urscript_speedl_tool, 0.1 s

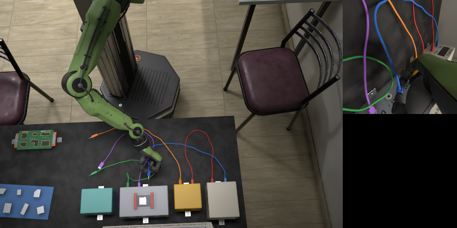R -123 1393 286, -21 55 -81, 92 40 3, 0, tips 18 36 106, 21 57 109, 6 45 63, -10 43 56. Base. Camera 1471, -2 93 37, 100 2 0

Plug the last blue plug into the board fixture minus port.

speedl(in_tool([0.012, 0.037, 0.100, -0.30, -0.05, 0.13]), a=5)
rq_move(255)
set_thumb([0.000, 0.000, 0.000])
set_index([0.000, 0.000, 0.000])
set_middle([0.000, 0.000, 0.000])
set_ring([0.000, 0.000, 0.000])
set_base([0.000, 0.000, 0.00])
